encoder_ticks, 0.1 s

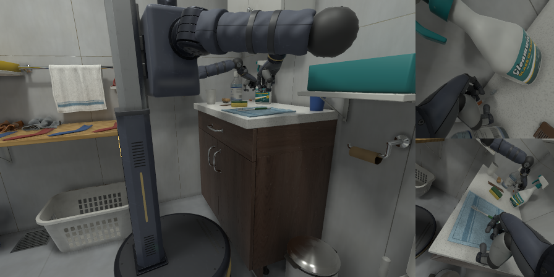R joints 73 59 -69 128 92 -64 -8, 399 -119 953, 0 0 -100, 27 96 0, 14, tips 17 26 106, 17 67 108, 6 43 74, -10 40 66, -21 39 59. L joints 68 47 -54 72 49 -64 3, 712 401 937, 12 30 -95, -98 21 -6, 14, tips 17 -26 106, 18 -66 108, 6 -44 74, -10 -40 66, -21 -39 60. Torso joints 639. Base. Camera -173 -810 1000, 40 88 -26, 91 -42 -3
2879,2720,1267,3508,3096,1324,1958,14,17,26,106,17,67,108,6,43,74,-10,40,66,-21,39,59,2817,2581,1430,2867,2600,1325,2081,14,17,-26,106,18,-66,108,6,-44,74,-10,-40,66,-21,-39,60,639,0,0,2048

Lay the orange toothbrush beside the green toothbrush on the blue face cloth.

2879,2720,1267,3508,3096,1324,1958,14,17,26,106,17,68,108,6,44,74,-10,40,66,-21,40,60,2821,2566,1422,2837,2592,1343,2057,14,17,-27,106,18,-67,108,6,-44,74,-11,-40,66,-21,-39,60,639,0,0,2048
